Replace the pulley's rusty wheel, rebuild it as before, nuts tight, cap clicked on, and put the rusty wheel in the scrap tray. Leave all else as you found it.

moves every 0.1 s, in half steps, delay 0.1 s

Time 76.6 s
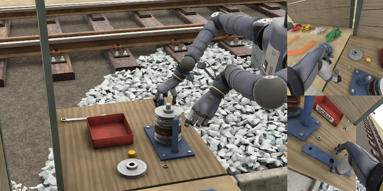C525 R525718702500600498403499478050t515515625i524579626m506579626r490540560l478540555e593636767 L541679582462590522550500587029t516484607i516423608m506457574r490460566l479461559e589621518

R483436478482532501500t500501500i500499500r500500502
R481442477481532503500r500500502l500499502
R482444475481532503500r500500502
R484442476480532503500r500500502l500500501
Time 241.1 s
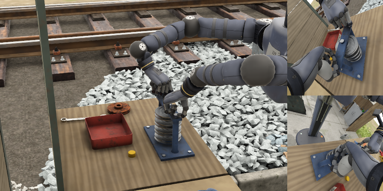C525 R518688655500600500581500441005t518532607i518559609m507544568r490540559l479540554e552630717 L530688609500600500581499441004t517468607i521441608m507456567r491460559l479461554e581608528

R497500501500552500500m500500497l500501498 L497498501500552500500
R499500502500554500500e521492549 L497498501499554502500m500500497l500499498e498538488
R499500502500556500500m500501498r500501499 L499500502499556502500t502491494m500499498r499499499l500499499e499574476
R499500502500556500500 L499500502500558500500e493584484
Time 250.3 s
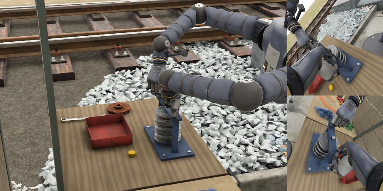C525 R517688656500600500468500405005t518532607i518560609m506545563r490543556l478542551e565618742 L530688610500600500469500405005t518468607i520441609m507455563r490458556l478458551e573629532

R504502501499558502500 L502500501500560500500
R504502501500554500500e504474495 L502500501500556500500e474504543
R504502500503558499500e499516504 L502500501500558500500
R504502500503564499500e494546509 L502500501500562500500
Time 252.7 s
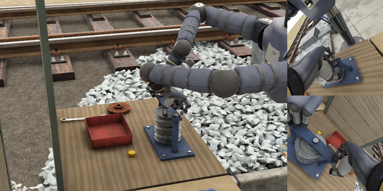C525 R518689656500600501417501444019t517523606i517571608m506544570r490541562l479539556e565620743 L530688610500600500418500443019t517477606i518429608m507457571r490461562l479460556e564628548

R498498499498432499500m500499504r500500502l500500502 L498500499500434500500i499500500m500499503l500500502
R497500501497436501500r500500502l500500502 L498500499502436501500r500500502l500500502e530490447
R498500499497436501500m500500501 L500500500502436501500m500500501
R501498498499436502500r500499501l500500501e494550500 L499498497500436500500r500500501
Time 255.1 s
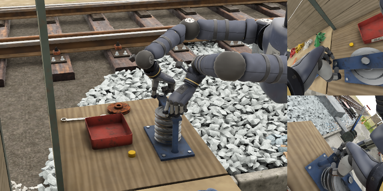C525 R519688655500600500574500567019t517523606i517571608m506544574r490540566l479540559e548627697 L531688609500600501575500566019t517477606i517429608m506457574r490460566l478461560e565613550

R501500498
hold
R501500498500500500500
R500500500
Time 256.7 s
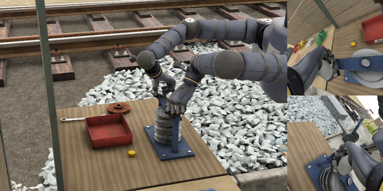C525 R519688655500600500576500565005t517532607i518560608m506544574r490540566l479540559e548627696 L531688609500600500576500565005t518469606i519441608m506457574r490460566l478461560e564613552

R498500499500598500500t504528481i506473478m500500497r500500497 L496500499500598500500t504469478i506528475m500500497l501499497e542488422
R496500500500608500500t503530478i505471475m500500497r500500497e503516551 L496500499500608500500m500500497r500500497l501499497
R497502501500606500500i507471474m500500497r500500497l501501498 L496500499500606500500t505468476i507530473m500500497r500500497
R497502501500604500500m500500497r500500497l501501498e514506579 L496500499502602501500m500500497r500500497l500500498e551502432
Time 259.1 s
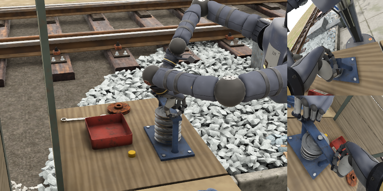C525 R518688656500600500416500446004t517534607i518561609m506545563r490543556l478542551e565617742 L530688610500600500416500446004t518466607i518439609m506455563r490457556l478458551e564632548

R501500498502600501500 L504500501498600499500
R501500498501608503500 L506500502500608500500e475478578
R501500498501600503500 L504500500501600498500e482466566
R500500500501562503500 L505500498499560497500
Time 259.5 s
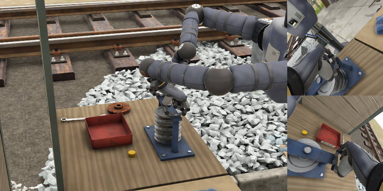C525 R518688656500600500400500508004t515534607i518562609m506545563r490543556l478542551e559621734 L530688611499600501400499509005t521466607i518438609m506455563r490457556l478458551e560630560

R498500499 L503500497
hold
L501500496498502499500
Rt506522485i505475482 Lt499477485i506526482
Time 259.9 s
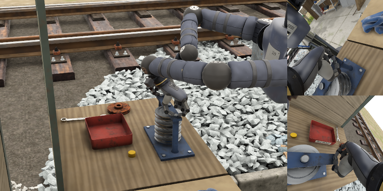C525 R518688656499600500403500525004t514534607i518562609m506545563r490543556l478542551e556621728 L531688611500600501403499525005t523466607i518438609m506455563r490457556l478458551e559627564

Rt502507496i502491496 Lt499493496i502509496
R496500499500504500500t500499500i500501500 Lt500501500i500499500
Rt500498500i499503500 L501500496t500502500i500497500
R498496499500500500500t500497500i499505500 L499494497t500503500i499495500
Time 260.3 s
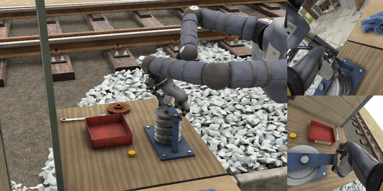C525 R518688656499600500404500527005t514533607i519562609m506545563r490543556l478542551e556621728 L531688610500600500403500526006t523468607i518439609m506455563r490457556l478458551e559627564

R500484500t500495500i499505500m500500501 L496476499500496500500t500505500i499495500m500500501
R497474503t501487499i499511499m500499505r500499502l500498504 L493462501500486500500t497511500i499489499m500501505r500501502l500501501
R486474518500502500500t499485500i498513499m500498507r500498506l500499503 L483472500500466500500t495512501i499490499m500501506r500502506l501502506
R472482532500504500500t501489501m500499507r500499504l501498506 L469490496501448498500t494509500m500500506r500502504l500502504e501498496
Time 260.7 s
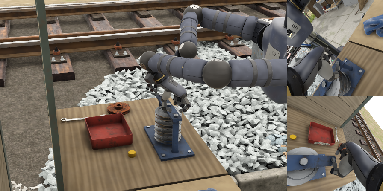C525 R517684658499600499404500527023t514520607i517574608m506543568r490542558l478540554e557620729 L529682610499600500401499513021t521478607i517427608m506456567r490458558l478459552e559625563

R460500540501506498500t501495500m500500506r500499506l501499504 L457500495501430498500t496504499m500500506r500502506l501502504
R454516544501506498500t502499500r500499505l501499504 L449502497500416500500t498501499m500501505r500501505l501502503
R455524547500506500500r500498503l500500502e509508516 L449508497500410500500m500501504
R458528546499506502500m500500501r500500502 L452510496500410500500l500500502
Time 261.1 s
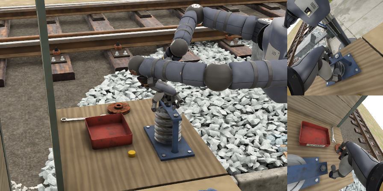C525 R508685666501600500405501530030t515516607i516579608m506543573r490540564l479539558e559620733 L520683609500600500407500463026t517482607i516425608m506456573r490460564l479462557e559627562

R459530542501506503500r500500501l500500501 L458516496500412500500r500500501e513508456
R461532543500508500500 L460522497499412502500l500499501e517506447
R459534542500508500500 L462532498499412502500e525508439
R459536542500506500500 L468540498499410502500l500499501e525508437
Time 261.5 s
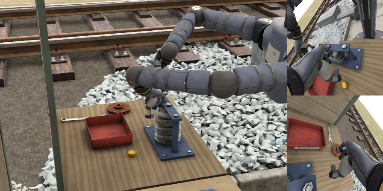C525 R499692676500600500407500536030t516516607i516579608m506543574r490540566l479539560e560623736 L510687609500600499451500413026t517482607i516425608m506457574r490460566l479461559e562629553

R459534542500506500500 L471542497501410503500e529502438
R461534543499506502500 L471544497501412503500e524496451
R462534541501506503500 L472542500501412503500e519488464
R462534541502506501500 L472542500499412502500e513476479
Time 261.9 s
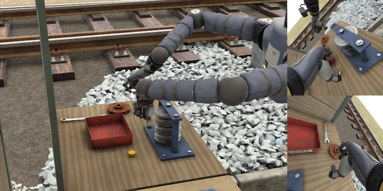C525 R489701686500600500408500540030t516516607i516579608m506543574r490540566l479539560e560629737 L503697608501600499525499403026t517482607i516425608m506457574r490460566l479461560e568629540

R465530538500506500500 L476538501499422502500e502460501
R469526535499506502500 L478534502501430503500e492440525
R474522528 L482530501501440503500e482432549
R481516520500504500500 L487522501500456500500
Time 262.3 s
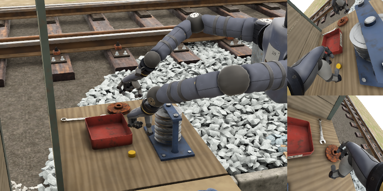C525 R483706693500600500410500544030t516516607i516579608m506543574r490540566l479539560e560631736 L498705607500600500568500427026t517482607i516425608m506457574r490460566l479461560e568622542

R485512516 L491514501500466500500
R487512512 L492514499500470500500
R487510512499502502500 L490514498500470500500e488468556
R488512514 L490514498498470499500e491494533
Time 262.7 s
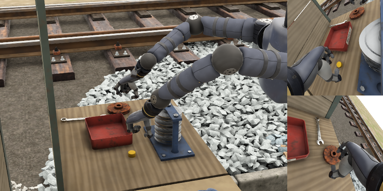C525 R479710696500600500411500545030t516516607i516579608m506543574r490540566l479539560e559634735 L495709607500600500586500449026t517482607i516425608m506457574r490460566l479461560e564609557

R484514519500504500500 L489520500498462499500e493516512
R478520523 L483526500500448500500e490550492
R472522526502504501500 L477528499501438503500e491568485
R471524529502506501500 L474532496499430502500e488584497
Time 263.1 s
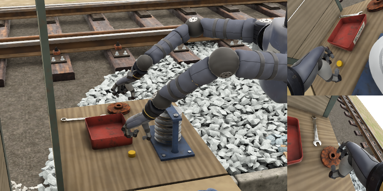C525 R474714701500600500412500548030t516516607i516579608m506543574r490540566l479539560e558637733 L492714607500600500599500483026t517482607i516425608m506457574r490460566l479461560e562618557

R471526529 L473536498500424500500
R478518523500502500500 L482528497500442500500
R490510513500502500500e499506493 L491514501499470502500e497548507
L497504501499488502500
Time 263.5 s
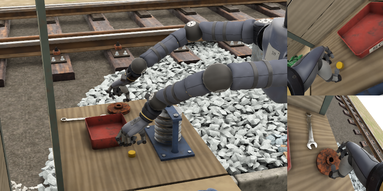C525 R469718706500600500413500550030t516516607i516579608m506543574r490540566l479539560e557640730 L487719607500600500597500524026t517482607i516425608m506457574r490460566l479461560e560631561

hold
hold
L500500500
hold
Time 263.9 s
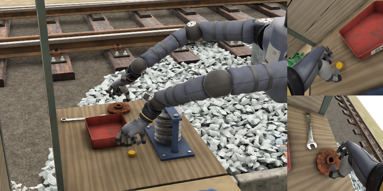C525 R469718706500600500413500550030t516516607i516579608m506543574r490540566l479539560e557640730 L487720607500600500597500526026t517482607i516425608m506457574r490460566l479461560e560632561

R499514497 L501512498
R498530495 L502532494
R499540493 L503542493
R500538496 L501538496
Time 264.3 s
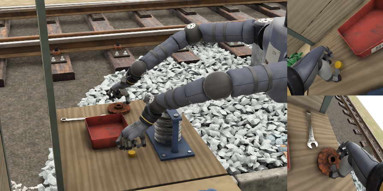C525 R469722706500600500413500550030t516516607i516579608m506543574r490540566l479539560e557642729 L488724606500600500597500526026t517482607i516425608m506457574r490460566l479461560e560635561

R500528500 L500526500e502528501
R500514500 L502514501e505524493
L503504499500500500500
R501504498
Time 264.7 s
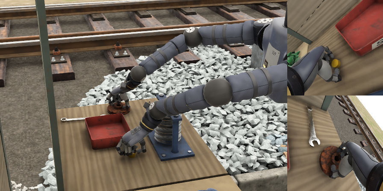C525 R469727705500600500413500550030t516516607i516579608m506543574r490540566l479539560e556645727 L488729606500600500597500526026t517482607i516425608m506457574r490460566l479461560e560640561

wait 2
Rt501504499i501495500
R500504500498502499500
Rt501505500i501495500
R503504499500500500500t501504500i501495500
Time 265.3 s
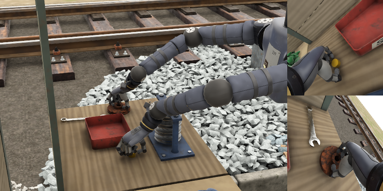C525 R469727705500600500414500551026t516519606i516575607m506543574r490540566l479539560e556646726 L488729606500600500597500526026t517482607i516425608m506457574r490460566l479461560e560641561

Rt500499500i500495500
Rt500503499i500495499
Rt501517495i502483493m500500498r500500498l500500498
R503502499t503530488i505474485m500500497r500500497l501500497
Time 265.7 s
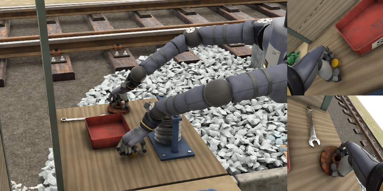C525 R469727705499600500414499551023t516520606i517572607m506543574r490540566l479539560e556646726 L488729606500600500597500526026t517482607i516425608m506457574r490460566l479461560e560641561

Rt504533485i506471482m500500497 L500500500
Rt504533484i506469481m500500497r500500497l501501497
R499496497t504533483i505468480m500500497r500500497
R500486500t504533483m500500497l500500498
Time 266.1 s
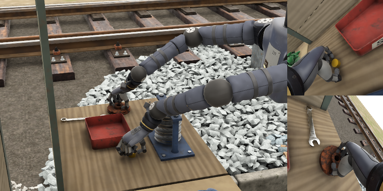C525 R469727705500600500414500551020t517523607i518573607m506543570r490540562l479540556e556646727 L488729606500600500597500526026t517482607i516425608m506457574r490460566l479461560e560641561

R500470500m500500497r500500497l500500498
R498452499e500468511
R498440499i507467479m500500497r500501497l500501498
R502438501
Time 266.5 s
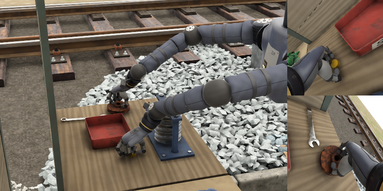C525 R469723705500600500414500551020t518524608i517574608m506543567r490540559l479540554e557643728 L487730606500600500597500526026t517482607i516425608m506457574r490460566l479461560e560641561

R503454499500498500500
R500474500t502532481m500501498r499501499l500501499
R500488500
hold
